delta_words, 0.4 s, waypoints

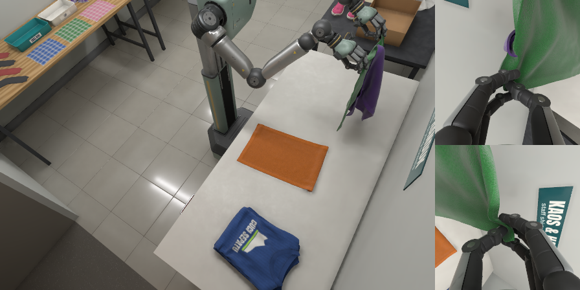R 485 911 903, 70 52 -50, 41 -85 -32, 0, tips 0 -9 143, 23 -5 144, 0 9 149, -23 -7 141. L 615 919 1100, 63 55 -55, -45 83 31, 0, tips 0 5 142, 23 11 141, 0 -13 150, -23 7 141. Base. Camera 2266, -12 84 53, 99 14 0

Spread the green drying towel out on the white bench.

R right 24 up 6 near 20 tipnear 1 cw 1 close 1t500518489i500493496m500481491r500499500 L right 24 up 6 near 19 ccw 1 tipright 1t500483490i500501500m500522491r500500500 B500500500
